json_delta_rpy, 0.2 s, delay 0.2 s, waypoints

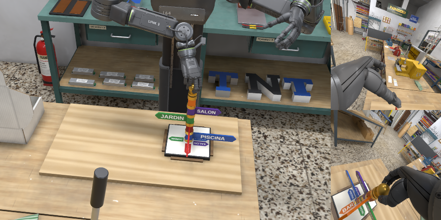R 491 77 304, -5 0 -100, 90 43 -5, 26, tips 10 18 104, 19 57 105, 5 57 105, -8 36 47, -18 35 43. L 546 301 571, 23 -80 -55, -96 -28 0, 81, tips 13 10 103, 18 -89 104, 3 -89 105, -11 -90 102, -24 -88 86. Base. Camera 1658 74 1154, -77 -6 -64, -11 99 3

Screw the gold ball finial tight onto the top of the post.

{"right": {"position": {"x": -1.4, "y": 1.3, "z": 0.2}, "rotation": {"roll": -0.7, "pitch": -0.6, "yaw": -17.7}, "grip": 0.15, "thumb": {"thumb_x": 6.5, "thumb_y": 21.9, "thumb_z": -6.1}, "index": {"index_x": -0.9, "index_y": -10.0, "index_z": -2.4}, "middle": {"middle_x": -0.3, "middle_y": -12.5, "middle_z": -4.9}, "ring": {"ring_x": -0.1, "ring_y": -0.5, "ring_z": 0.6}, "little": {"little_x": 0.4, "little_y": -0.2, "little_z": 0.2}}, "left": {"position": {"x": -0.9, "y": 0.8, "z": 0.1}, "rotation": {"roll": 0.0, "pitch": -0.1, "yaw": 0.0}}, "base": {"forward": -0.3, "left": -0.3, "turn_left": 0.0}}
